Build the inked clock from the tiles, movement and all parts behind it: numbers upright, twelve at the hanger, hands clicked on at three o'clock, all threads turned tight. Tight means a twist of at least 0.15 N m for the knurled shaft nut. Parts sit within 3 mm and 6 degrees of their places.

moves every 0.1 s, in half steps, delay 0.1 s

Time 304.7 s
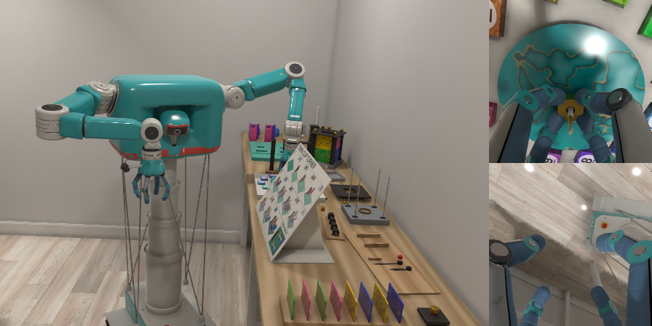C516 R433634592500600500516500599067t500460623i541500623m500540623r460500623e361575585 L556651715500600500448500415019t500516623i516500623m500483623r483500623e556548768

L501498502497618499500
L501498502497618499500i489500495m500510496r511500495
L501498502499618498500t500493497i488500494m500511495r512500495
L500498500499618498500t500492496i486500493m500512494r513500494
L500498500499620498500m500513494r514500494
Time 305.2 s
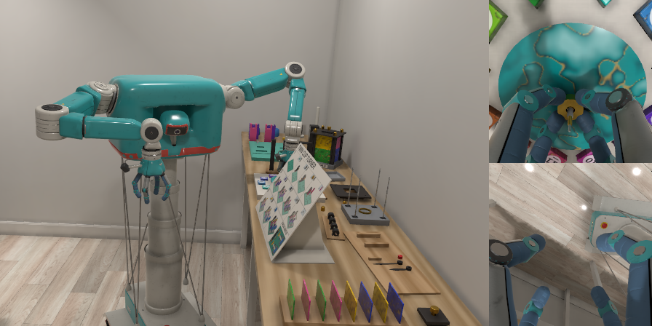C516 R433634592500600500516500599067t500460623i541500623m500540623r460500623e361575585 L556651715500600500400500508019t500516623i516500624m500483623r484500623e556548768

L500498500499620498500
L500498500499618498500
L500498500497618499500t500494497i488500494m499511495r512500494
L500498500498612501500i489500495m499509496r510500495
L501498502500570500500t500495497i490500495
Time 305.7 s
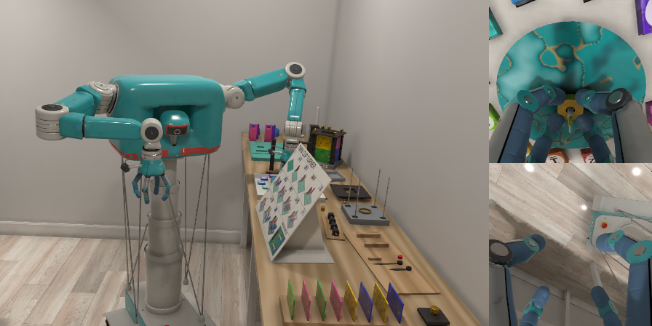C516 R433634593500600500516500599067t500460623i541500623m500540623r460500623e361575585 L556651715500600499472501596019t500516622i516500623m500483623r484500623e557548768

L501496502500526500500
Lt500495498
hold
Lt500496498i492500497m500507497r507500497
L500498500500496500500t500499499i497500499m500502499r503500499
